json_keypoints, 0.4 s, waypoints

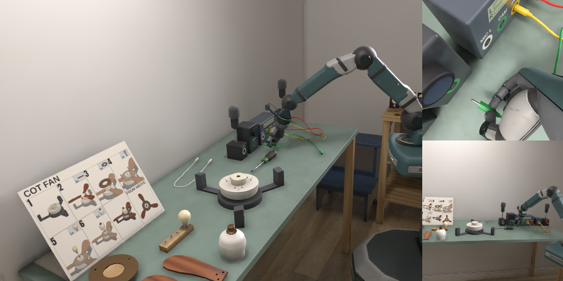R 687 21 34, 50 55 -67, -11 -73 -68, 0, tips 18 35 106, 19 55 108, 6 45 63. Base. Camera 463 1680 746, 27 -89 -37, -96 -25 -10
{"arm": {"points": [626.1, -44.7, 114.2, 687.6, 28.2, 40.7, 685.5, 13.6, 27.1], "thumb": [17.9, 35.1, 105.8], "index": [19.2, 55.0, 107.9], "middle": [6.2, 44.8, 62.7]}, "base": [0.0, 0.0, 0.000]}

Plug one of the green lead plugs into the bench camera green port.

{"arm": {"points": [633.9, -39.8, 112.9, 700.7, 28.5, 39.5, 696.0, 15.0, 25.5], "thumb": [18.9, 41.1, 102.8], "index": [20.2, 48.0, 103.9], "middle": [6.3, 45.6, 61.9]}, "base": [-0.1, 0.0, 0.000]}
